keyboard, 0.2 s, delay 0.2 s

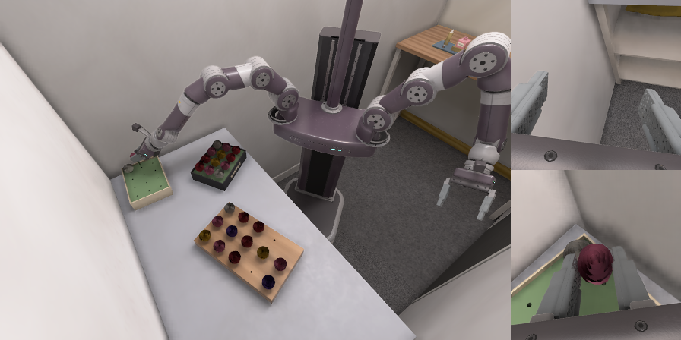R -551 779 754, -81 59 9, 11 0 99, 34. L 605 728 421, -37 65 -66, -62 35 70, 94. Base. Camera 904, -4 77 64, 100 5 0

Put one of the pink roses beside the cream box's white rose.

R> w1 x2
